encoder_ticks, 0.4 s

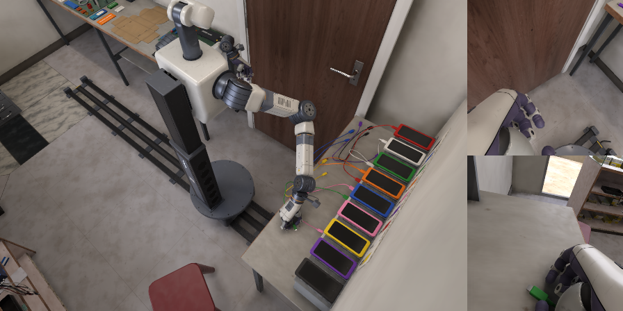R joints 52 23 135 96 -83 -37 83, -40 -633 779, -10 -36 -93, -97 26 0, 13, tips 18 27 107, 17 67 108, 7 44 73, -10 42 64, -21 39 59. L joints 15 27 -27 126 52 -96 54, 365 63 946, -51 -44 -74, -86 21 46, 14, tips 17 -26 106, 17 -67 108, 7 -43 74, -10 -40 66, -21 -39 60. Torso joints 768. Base. Camera -452 -865 2104, 31 45 -84, 72 -69 -10
2639,2311,3580,3139,1103,1625,2989,13,18,27,107,17,67,108,7,44,73,-10,42,64,-21,39,59,2215,2356,1740,3484,2638,953,2665,14,17,-26,106,17,-67,108,7,-43,74,-10,-40,66,-21,-39,60,768,0,0,2048

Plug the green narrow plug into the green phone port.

2660,2309,3564,3169,1108,1616,2966,13,17,27,106,17,68,107,7,44,74,-10,41,65,-21,39,59,2215,2356,1740,3483,2638,954,2665,15,17,-26,107,17,-67,108,7,-43,75,-10,-40,66,-21,-39,59,768,0,0,2048
